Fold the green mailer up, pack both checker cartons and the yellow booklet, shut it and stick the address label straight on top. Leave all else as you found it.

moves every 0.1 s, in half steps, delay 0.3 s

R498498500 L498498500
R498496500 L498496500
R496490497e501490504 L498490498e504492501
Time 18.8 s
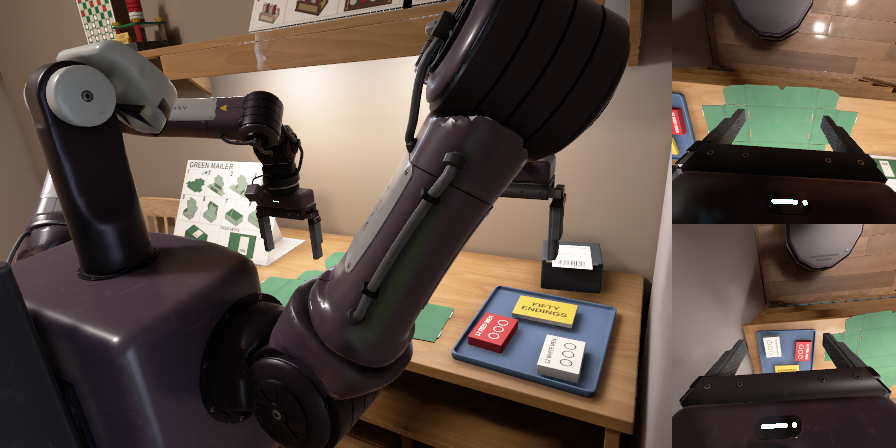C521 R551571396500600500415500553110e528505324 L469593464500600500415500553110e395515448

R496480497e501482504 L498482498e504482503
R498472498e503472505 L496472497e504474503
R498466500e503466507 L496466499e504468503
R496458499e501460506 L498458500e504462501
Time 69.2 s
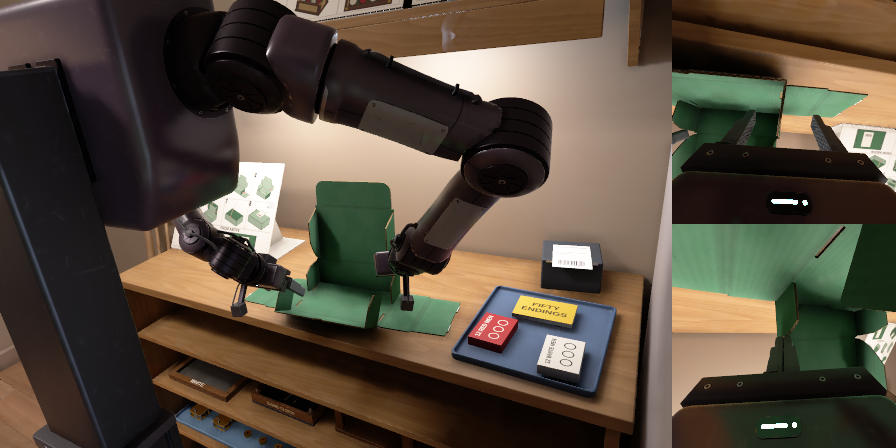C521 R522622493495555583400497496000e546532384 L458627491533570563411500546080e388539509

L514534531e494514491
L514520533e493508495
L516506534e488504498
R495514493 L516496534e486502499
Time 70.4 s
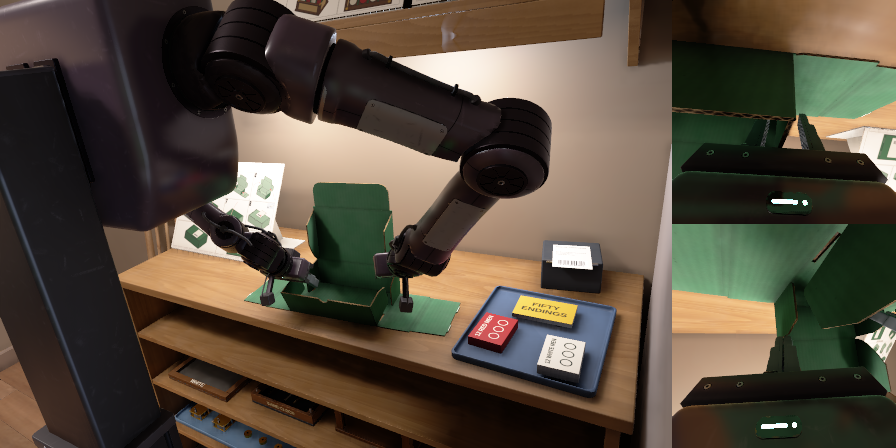C521 R521623492494555583400497496000e546533384 L469634511533571562411501546040e382544506

hold
L497508495
hold
L497508495504500499460
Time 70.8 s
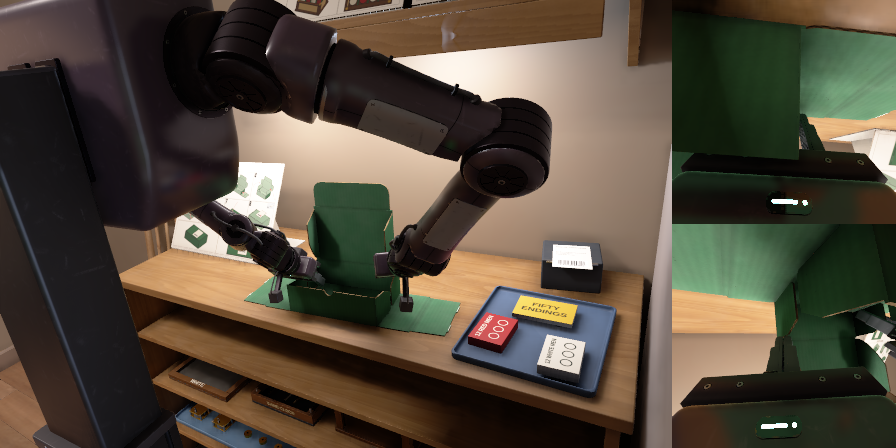C521 R521623492494555583400497496000e546533384 L472637516532572562411500546040e384545505

hold
hold
hold
hold
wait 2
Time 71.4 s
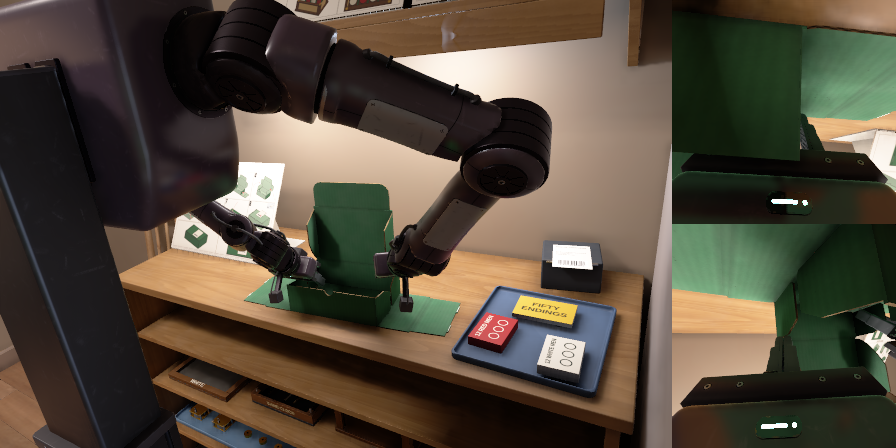C521 R521623492495555583400497496000e546533384 L472637516533572562411501546032e384545505

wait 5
R497510493
R504496480
R512484468494502501500
R523482466489508502500
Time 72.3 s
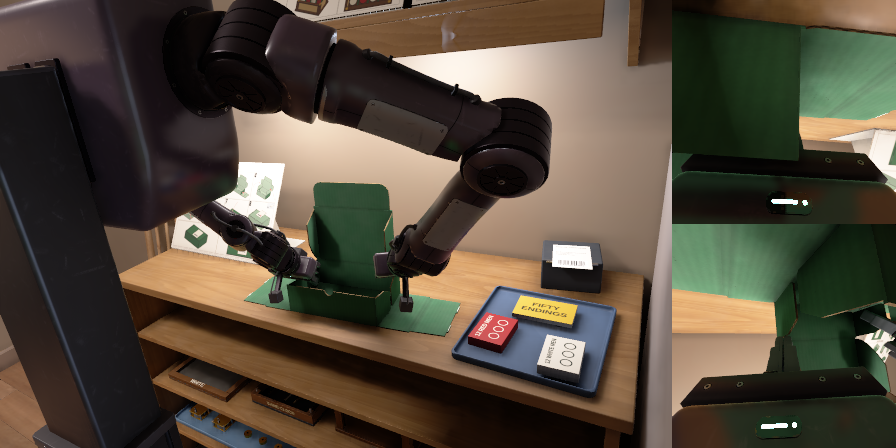C521 R521623492495555583400497496000e546533384 L471637516532572562411500546003e384545505

R531494465483516503500
R537504466479520504500
R543508465475522503500
R545510464473524503500
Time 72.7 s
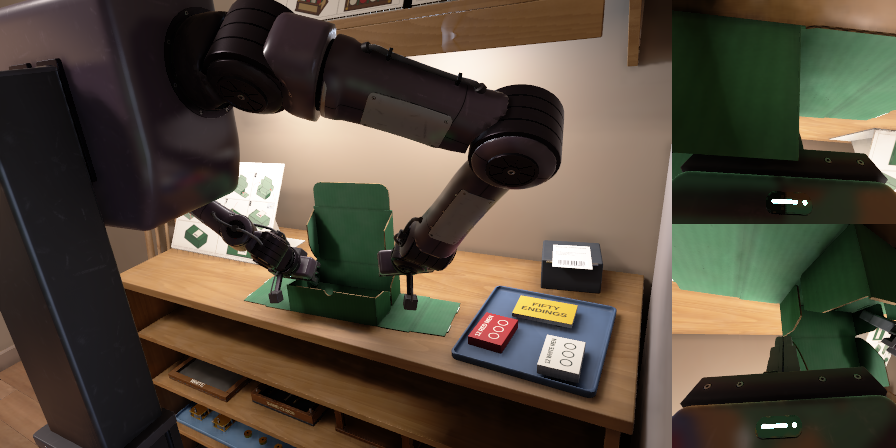C521 R525621487497559581400496499000e548528379 L471637516532572562411500546003e384545505

R544510463475524503500
R543508465475524503500e507480505
R543510465473524503500e506484509
R545510466473524503500
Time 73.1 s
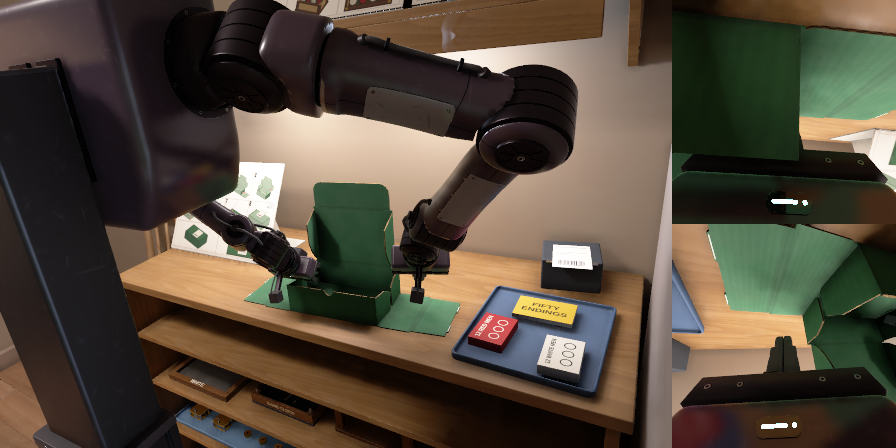C521 R534622479507573568402495516000e549523375 L471637516532572562411500546003e384545505

R541512465475524503500
R538520471479520502500
R531530475483514503500
R521542484
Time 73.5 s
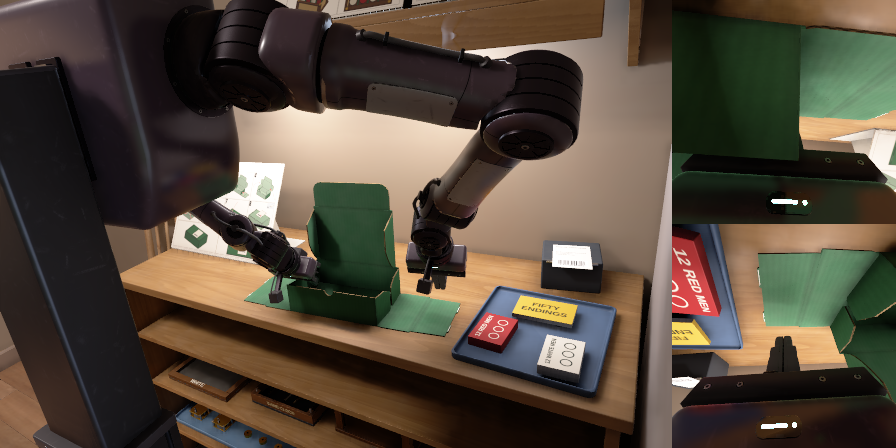C521 R544624471516585550406497535000e550520376 L471637516532572562411500546003e384545505

R512544492498502500500
R503526494
R498506498
hold
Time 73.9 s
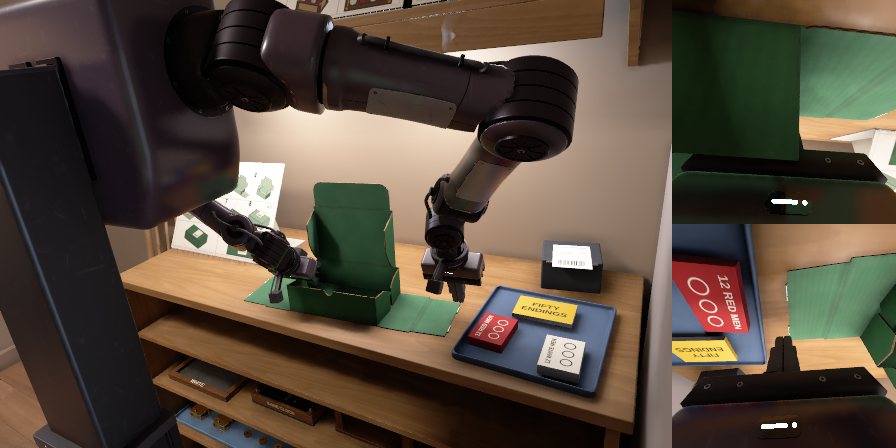C521 R552631466519591538411500546000e550522379 L471637516532572562411500546003e384545505

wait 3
R498498502
hold
hold
R498500500
